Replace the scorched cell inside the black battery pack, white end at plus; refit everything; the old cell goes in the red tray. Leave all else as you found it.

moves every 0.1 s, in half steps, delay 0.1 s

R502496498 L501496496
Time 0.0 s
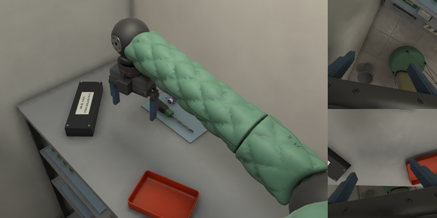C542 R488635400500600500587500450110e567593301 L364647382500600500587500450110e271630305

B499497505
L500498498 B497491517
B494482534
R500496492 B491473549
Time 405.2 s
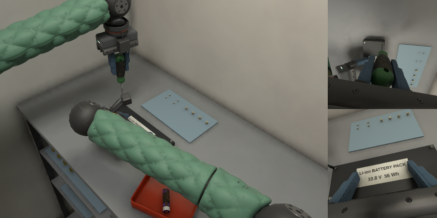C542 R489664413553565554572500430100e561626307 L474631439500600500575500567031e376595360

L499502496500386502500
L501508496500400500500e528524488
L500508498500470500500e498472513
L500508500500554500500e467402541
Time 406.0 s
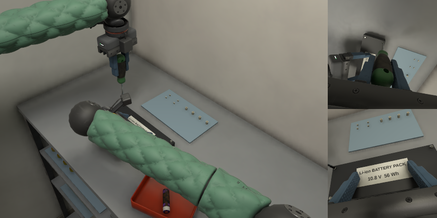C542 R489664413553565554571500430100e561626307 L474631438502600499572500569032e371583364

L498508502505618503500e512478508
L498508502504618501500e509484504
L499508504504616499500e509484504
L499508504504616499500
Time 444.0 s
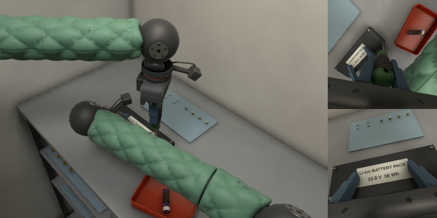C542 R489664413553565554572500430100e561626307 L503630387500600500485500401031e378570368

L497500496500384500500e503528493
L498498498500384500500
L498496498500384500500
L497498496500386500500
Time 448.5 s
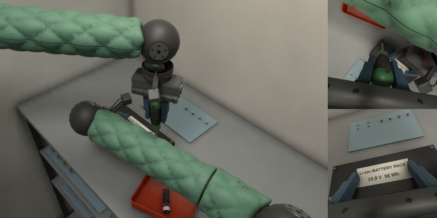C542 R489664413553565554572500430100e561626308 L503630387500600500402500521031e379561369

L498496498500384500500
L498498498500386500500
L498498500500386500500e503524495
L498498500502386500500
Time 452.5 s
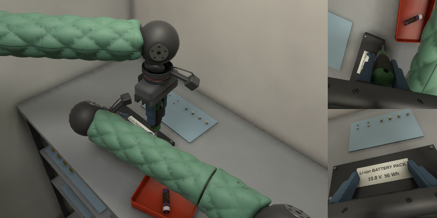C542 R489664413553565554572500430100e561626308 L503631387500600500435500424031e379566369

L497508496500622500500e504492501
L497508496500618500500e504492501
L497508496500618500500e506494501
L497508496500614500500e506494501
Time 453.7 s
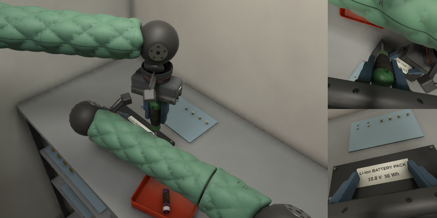C542 R489664413553565554572500430100e561626308 L503630387500600500406500535031e379560370

L498496498500392500500e504518497
L498496498502388500500
L498496498500384500500
L498498498500386500500e507522497
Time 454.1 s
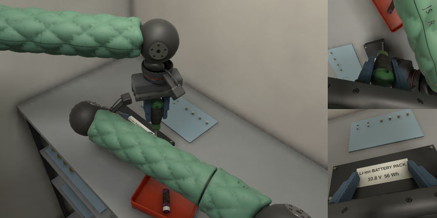C542 R489664413553565554572500430100e561626307 L503630387500600500413500451031e378564369

L498500500500386500500
L498498500500388500500
L498498498500384500500e507522497
L496498499500386500500
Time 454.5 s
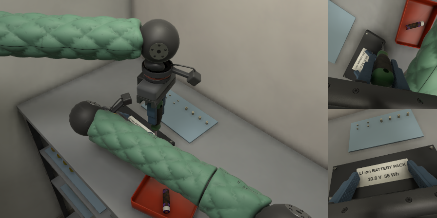C542 R489664413553565554572500430100e561626307 L503630387500600500465500406031e378567369

L498498498500384500500
L497500496500386500500e507526495
L498498498500386500500
L495498497500384500500
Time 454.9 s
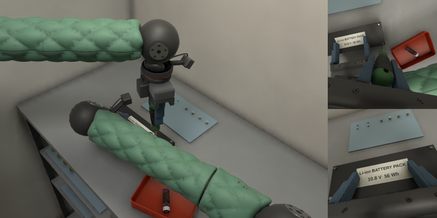C542 R489664413553565554572500430100e561626307 L503630387500600500545500411031e378571368

L495498497500384500500
L496498499502384500500e505528493
L498498498502386500500
L498498498500384500500
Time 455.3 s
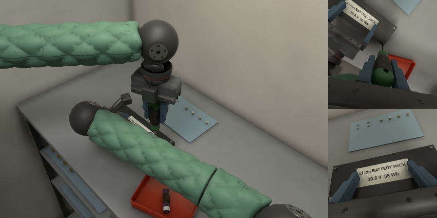C542 R489664413553565554572500430100e561626307 L503630387500600500596500472031e378576367

L499498496500386500500e511532492
L499498496500384500500
L497498496500382500500
L497500496502384498500e508536488
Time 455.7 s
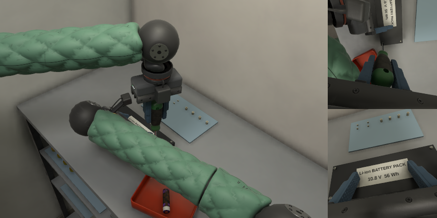C542 R489664413553565554572500430100e561626308 L503630387500600500586501551031e379582365

L498504498502394500500
L498510498500420500500
L498508498500498500500
L496508499500572502500e501478508
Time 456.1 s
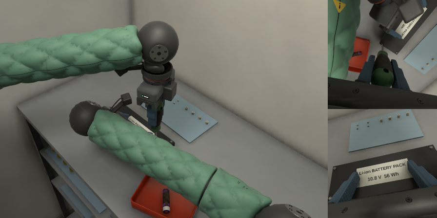C542 R489664413553565554572500430100e561626307 L503631386500600500539500592031e380589363

L496508499500612502500e498464513
L496508501500618502500e498468511
L496508501500620502500e504472509
L498508500500620502500e506470509
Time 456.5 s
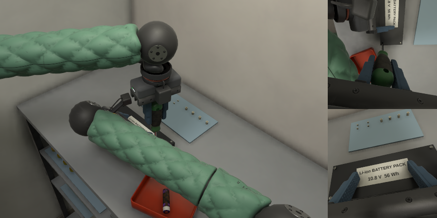C542 R489664413553565554572500430100e561626308 L503631387501600500591499541031e378583365

L498508500502620502500
L498508500502620502500
L498508498502620500500
L498508500502622500500e503478506
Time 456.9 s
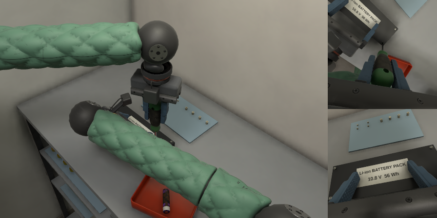C542 R489664413553565554572500430100e561626308 L503631387500600500592500460031e378577366

L498508500500620500500e507474507
L500508500500622502500e507476505
L500508498502620502500e511482504
L499508496502620500500e505484503
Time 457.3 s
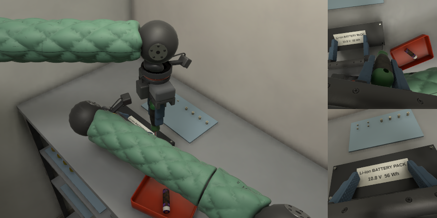C542 R489664413553565554572500430100e561626308 L503631387500600499532499405031e378571368

L497508496502620500500e505486503
L500508498500622500500e509488502
L500508498500620500500e509488502
L499508496500620500500e504490501
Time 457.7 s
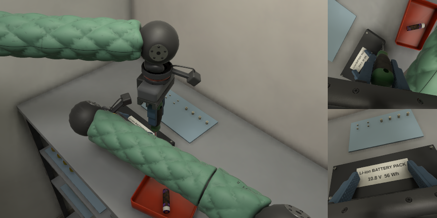C542 R489664413553565554572500430100e561626308 L503631387500600500451500413031e378566369

L497508496500618500500e506492501
L497508496500620500500e506494501
L497508496500620500500e511492502
L497508496500622500500e506494501
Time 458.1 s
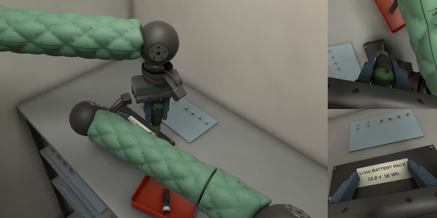C542 R489664413553565554572500430100e561626308 L503631387500600500403500476031e379563369

L497508496500612500500e506492501
L497506496500574500500e508500500
hold
hold
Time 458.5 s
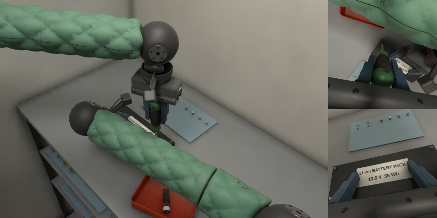C542 R489664413553565554572500430100e561626308 L503631387500600500408500538031e379559370

hold
L497498496
L497490496500494500500
L498490498500456500500
L498492498500414500500
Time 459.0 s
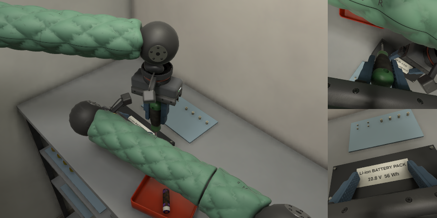C542 R489664413553565554572500430100e561626308 L503631387500600500407500538031e379559370

L498496498500392500500e506520497
L498498498500386500500
L498496500500384500500e506518497
L498498498500386500500
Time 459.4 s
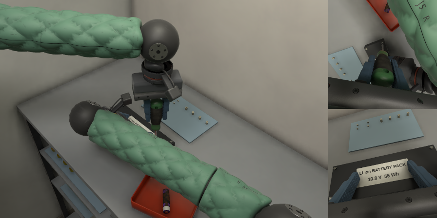C542 R489664413553565554572500430100e561626307 L503630387500600500405500470031e378562369

L498498498500386500500e506520497
L498500498500386500500
L498498500500384500500
L498498498500384500500e503524495
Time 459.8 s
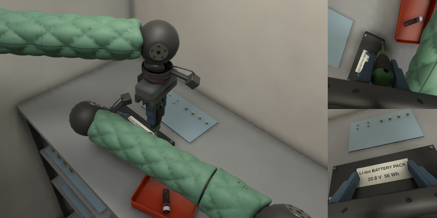C542 R489664413553565554572500430100e561626307 L503630387500600500455500410031e378565369

L498498498500384500500
L498498498500386500500
L498498498500388500500e505524495
L496498499502386500500
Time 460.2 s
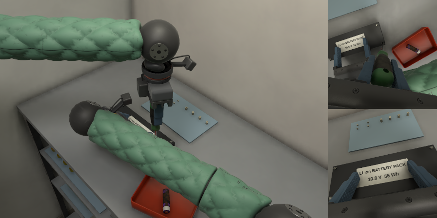C542 R489664413553565554572500430100e561626307 L503630387500600500535500406031e378570368

L495498497502386500500
L497500496500384498500e505532493
L498498498500386498500
L498498498500386500500
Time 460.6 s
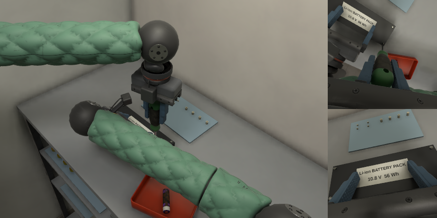C542 R489664413553565554572500430100e561626307 L503631387500600500593500462031e378575367

L497498496500384500500e511532492
L497498496500384500500
L497498496500386500500
L497500496500388500500e510532490
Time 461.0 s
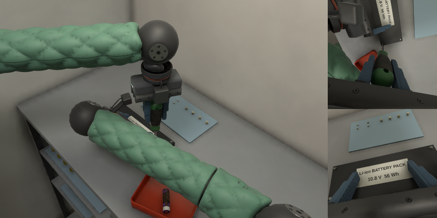C542 R489664413553565554572500430100e561626307 L503631387500600500591500541031e378580365

L498504498502396500500
L498508498500418500500
L498508498500490502500
L496508499500566502500e503480507
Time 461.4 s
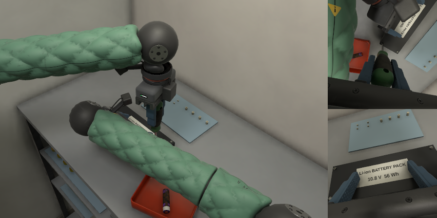C542 R489664413553565554572500430100e561625307 L503631387500600500541500591031e379587363

L496508501500608502500
L496508501500616502500
L496508501500618502500e503474507
L496508501500618502500e501472508
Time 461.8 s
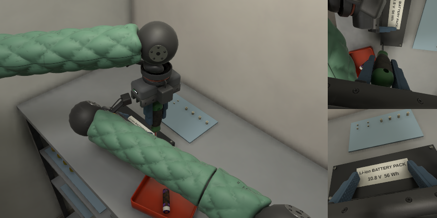C542 R489664413553565554572500430100e561626308 L503631387500600500585500552031e379582365

L496508501502618502500e503474507
L498508498502616502500e507476507
L498508500502618502500e505478505
L498508500502620502500e507478505
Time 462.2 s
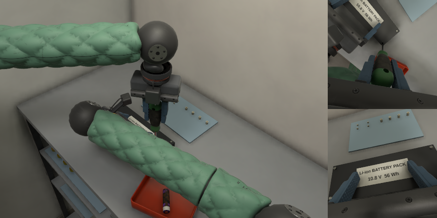C542 R489664413553565554572500430100e561626308 L503631387500600500596499473031e378575367

L498508500502620500500e507480505
L500508498502616500500e509482504
L500508498502620500500e509482504
L500508498502618500500
